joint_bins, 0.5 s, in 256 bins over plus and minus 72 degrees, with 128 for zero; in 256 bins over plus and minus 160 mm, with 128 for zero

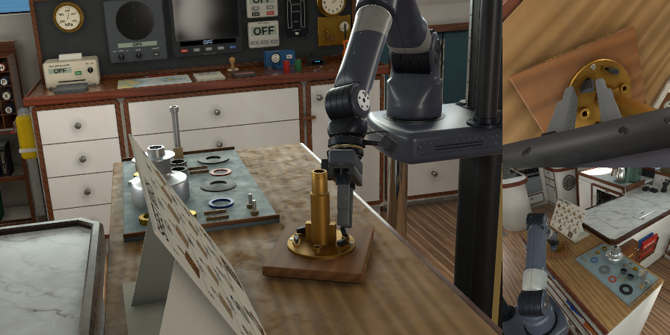R joints -52 59 72 21 22 -118, 435 521 917, 19 46 -87, 42 76 50, 27. Torso joints 581. Base. Camera 786 1547 1368, -17 -94 -30, -98 19 -6

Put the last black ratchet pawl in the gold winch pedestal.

128 130 126 128 128 128 62 128 128 128 128
